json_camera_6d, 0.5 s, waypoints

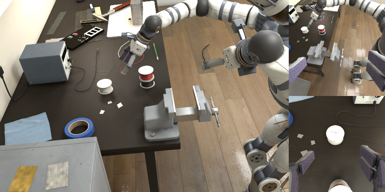R -88 -133 1417, -53 67 52, -3 -62 78, 95. L 226 -94 890, -8 2 100, 97 -23 9, 120. Camera 1639, -10 -78 -62
{"right": {"position": [-0.088, -0.133, 1.417], "rotation": [-0.847, -0.399, -0.351, -0.030, -0.623, 0.782], "gripper": 0.095}, "left": {"position": [0.226, -0.094, 0.890], "rotation": [-0.228, -0.974, 0.003, 0.970, -0.227, 0.087], "gripper": 0.120}}

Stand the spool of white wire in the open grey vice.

{"right": {"position": [-0.164, -0.111, 1.422], "rotation": [-0.691, -0.550, -0.470, -0.037, -0.623, 0.782], "gripper": 0.095}, "left": {"position": [0.226, -0.094, 0.890], "rotation": [-0.228, -0.974, 0.002, 0.970, -0.227, 0.087], "gripper": 0.120}}
